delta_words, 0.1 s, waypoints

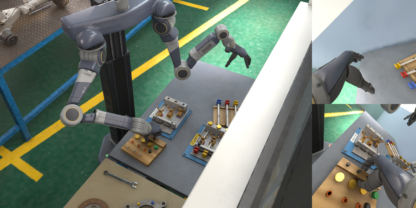R -46 1324 1065, 0 100 0, 61 0 79, 40, tips 15 20 124, 23 74 125, 6 74 125, -10 40 66, -21 39 59. L 443 1136 1423, 0 100 0, -100 0 6, 96, tips 15 12 123, 21 -106 124, 4 -106 125, -13 -107 122, -28 -104 102. Base. Camera 1358, -1 71 70, 100 2 0

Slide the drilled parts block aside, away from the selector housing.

R up 1 tipaway 0 close 8t500503500i500497500m500497500r500500499l499501499 L right 1 down 1 tipaway 0 B500500500
